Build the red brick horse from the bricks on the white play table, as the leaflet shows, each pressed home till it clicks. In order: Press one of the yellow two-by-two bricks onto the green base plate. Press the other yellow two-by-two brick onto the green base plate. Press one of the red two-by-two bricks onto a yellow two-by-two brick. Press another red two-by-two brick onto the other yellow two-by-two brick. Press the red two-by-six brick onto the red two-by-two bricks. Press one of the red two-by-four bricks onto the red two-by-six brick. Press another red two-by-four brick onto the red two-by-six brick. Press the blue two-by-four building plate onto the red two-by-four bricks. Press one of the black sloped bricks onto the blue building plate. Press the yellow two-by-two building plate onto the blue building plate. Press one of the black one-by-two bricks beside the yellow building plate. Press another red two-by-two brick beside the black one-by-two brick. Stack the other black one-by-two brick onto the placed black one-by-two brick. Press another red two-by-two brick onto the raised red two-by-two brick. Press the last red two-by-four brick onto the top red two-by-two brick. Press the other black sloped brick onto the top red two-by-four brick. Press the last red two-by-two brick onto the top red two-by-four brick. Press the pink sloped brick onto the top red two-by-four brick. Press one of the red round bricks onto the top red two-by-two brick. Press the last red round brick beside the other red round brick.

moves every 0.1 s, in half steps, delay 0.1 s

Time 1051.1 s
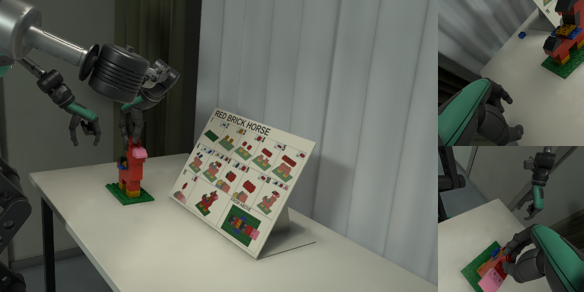C516 R442590571500600501423499564007t515535624i524558625m506556625r490543556l478542551e452532476 L396608621500600500405500469028t515483624i515423625m507456574r490460566l479461560e303517636

R500490490511500502500
R502486481519498504500t500510497i499495499m500495498
R502486477524498505500
R502488479521498504500
R502494487513498502500
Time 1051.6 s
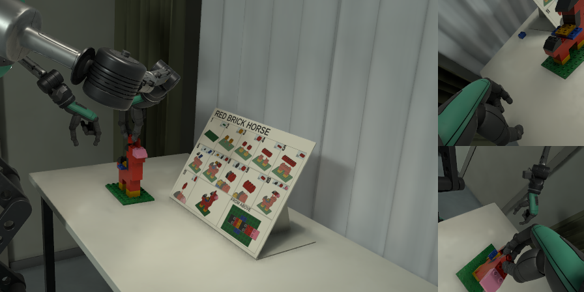C516 R442587567497599516423487562007t515535624i524558625m507557626r490543556l478542551e450534466 L396608621500600500405500469028t515483624i515423625m507456574r490460566l479461560e303517637

R502498498504500501500e500496492
hold
hold
R501506506500500502500
R504512511503500504500
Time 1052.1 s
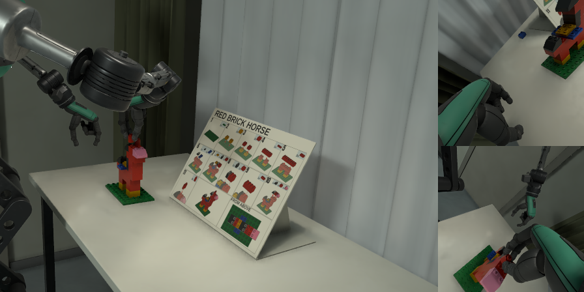C516 R443587567496598518423485562007t515535624i524558625m507557626r490543556l478542551e450534465 L396608621500600500405500469028t515483624i515423625m507456574r490460566l479461560e303517637

R505514513
R502510510
R500506508
R499506504
R498504502
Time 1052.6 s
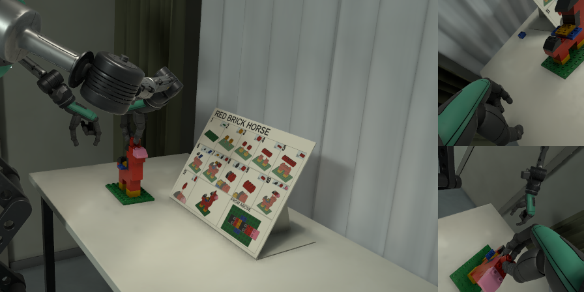C516 R443590570495598519423484562007t515535624i524558625m507557626r490543556l478542551e450535467 L396608621500600500405500469028t515483624i515423625m507456574r490460566l479461560e303517636

hold
hold
R500500502
hold
R500500502
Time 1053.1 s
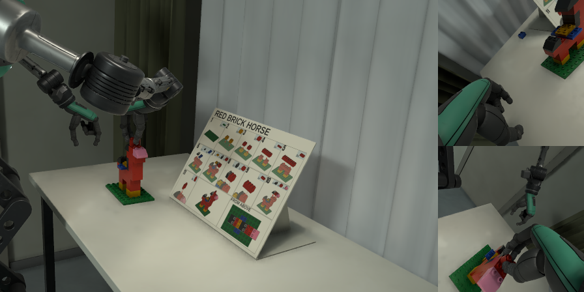C516 R443590570495598519423484562007t515535624i524558625m507557626r490543556l478542551e450535468 L396608621500600500405500469028t515483624i515423625m507456574r490460566l479461560e303517636

R500500502498500500500
R499500504491500498500
R500502508483500495500
R498502509476500495500
R498502509477500497500t501511497i498494498m499494497
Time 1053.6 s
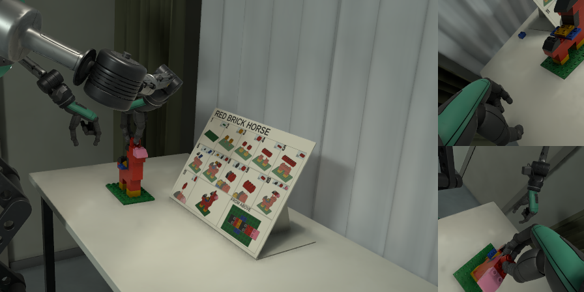C516 R443590571497600508423493563007t515535624i524558625m507557626r490543556l478542551e451533474 L396608621500600500405500469028t515483624i515423625m507456574r490460566l479461560e303517636

R499504504
R500506500496500499500
Rt502513496m500493497
Rt502515495i499492497
Rt502516495
